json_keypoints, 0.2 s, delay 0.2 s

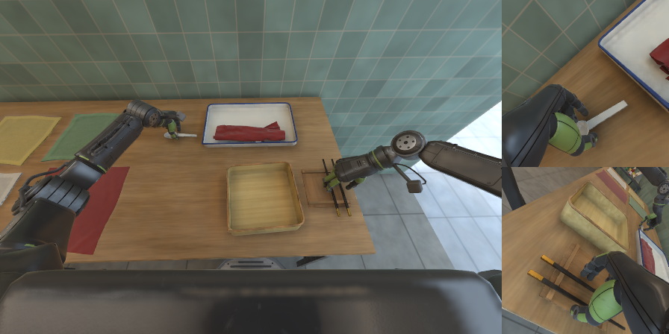R 367 -296 32, 0 0 -100, -3 100 0, 51, tips 15 14 125, 23 80 125, 7 81 125, -10 40 66, -21 39 59. L 623 303 21, 0 1 -100, -100 1 0, 19, tips 15 -23 124, 15 -70 125, 6 -43 74, -10 -40 66, -22 -39 60. Base. Head 0 57. Camera 93 -1 586, 54 0 -84, 0 -100 0
{"right": {"points": [367.0, -295.2, 152.2, 368.0, -331.5, 32.4, 366.1, -260.1, 32.1], "thumb": [15.2, 13.9, 124.6], "index": [23.5, 79.8, 125.4], "middle": [6.8, 80.7, 125.2], "ring": [-9.7, 40.1, 66.3], "little": [-20.9, 39.4, 59.3]}, "left": {"points": [622.5, 302.2, 140.9, 603.8, 303.3, 20.8, 642.3, 303.0, 21.0], "thumb": [14.8, -23.2, 124.0], "index": [14.9, -70.2, 125.0], "middle": [6.2, -43.3, 74.5], "ring": [-9.8, -40.2, 66.3], "little": [-21.7, -39.0, 60.0]}, "base": [0.0, 0.0, 0.000], "head": [-0.002, 0.999]}

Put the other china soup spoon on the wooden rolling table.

{"right": {"points": [366.8, -294.9, 143.4, 367.8, -331.1, 23.6, 365.9, -259.8, 23.3], "thumb": [15.3, 13.6, 124.6], "index": [23.4, 80.0, 125.5], "middle": [6.7, 80.8, 125.2], "ring": [-9.9, 40.1, 65.4], "little": [-21.5, 39.4, 58.8]}, "left": {"points": [622.6, 302.3, 133.1, 604.0, 303.5, 12.9, 642.7, 303.2, 13.2], "thumb": [14.7, -22.8, 124.0], "index": [14.7, -70.1, 124.9], "middle": [6.0, -43.6, 74.1], "ring": [-9.9, -40.5, 65.6], "little": [-21.5, -39.0, 60.1]}, "base": [0.0, -0.1, 0.000]}
